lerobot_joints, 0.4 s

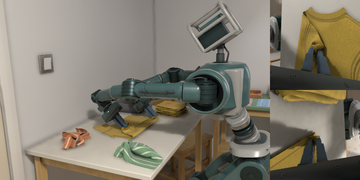R joints 89 17 -102 68 -52 108 -38, 407 -88 805, -71 0 -70, -70 0 71, 9. L joints 91 11 -114 43 -49 115 -58, 474 149 807, -71 0 -70, 70 1 -71, 11. Torso joints 249. Base. Camera -171 1264 1237, 45 -87 -19, -89 -45 -4
{"right_j1.pos": 88.5, "right_j2.pos": 17.0, "right_j3.pos": -101.9, "right_j4.pos": 67.5, "right_j5.pos": -51.7, "right_j6.pos": 107.5, "right_j7.pos": -37.9, "right_grip.pos": 8, "left_j1.pos": 91.3, "left_j2.pos": 11.5, "left_j3.pos": -113.9, "left_j4.pos": 43.0, "left_j5.pos": -49.0, "left_j6.pos": 115.1, "left_j7.pos": -58.3, "left_grip.pos": 10, "t1.pos": 249.5, "forward.pos": 0.0, "left.pos": 0.0, "turn_left.pos": 0.0}

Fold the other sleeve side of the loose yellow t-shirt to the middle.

{"right_j1.pos": 88.8, "right_j2.pos": 16.7, "right_j3.pos": -101.8, "right_j4.pos": 66.8, "right_j5.pos": -51.8, "right_j6.pos": 108.0, "right_j7.pos": -38.2, "right_grip.pos": 17, "left_j1.pos": 91.6, "left_j2.pos": 11.1, "left_j3.pos": -113.8, "left_j4.pos": 42.1, "left_j5.pos": -49.2, "left_j6.pos": 115.6, "left_j7.pos": -58.7, "left_grip.pos": 15, "t1.pos": 249.5, "forward.pos": -0.1, "left.pos": 0.0, "turn_left.pos": 0.0}
